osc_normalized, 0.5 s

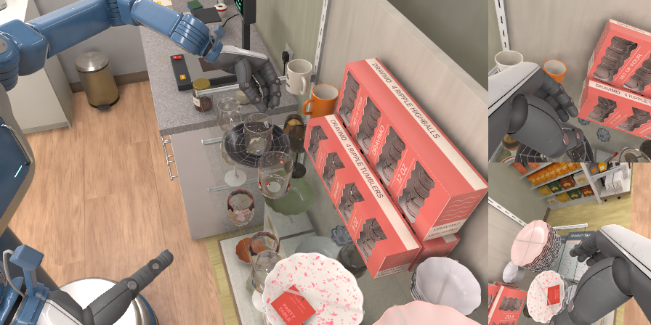R 660 -301 287, 64 62 -45, 47 -79 -40, 136, tips 21 -15 175, 30 148 177, 6 149 178, -18 150 173, -40 147 146. L 759 344 162, 47 -56 -68, -67 -73 13, 23, tips 22 -42 176, 29 -86 177, 6 -88 178, -18 -85 172, -39 -86 155. Camera 778 -516 874, -7 66 -75, 100 9 -1

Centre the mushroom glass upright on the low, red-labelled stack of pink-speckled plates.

[0.010, 0.000, -0.005, 0.000, 0.000, 0.001, -1.00, 0.000, 0.000, 0.000, 0.000, 0.000, 0.000, 0.000, 0.000, 0.000, 0.000, 0.000, 0.000, 0.000, 0.000, 0.000, 0.257, -0.494, 0.113, 0.007, -0.060, -0.485, 0.40, -0.001, 0.022, 0.002, 0.000, -0.037, 0.001, 0.000, -0.036, 0.001, 0.000, -0.059, 0.001, 0.000, -0.053, 0.001]
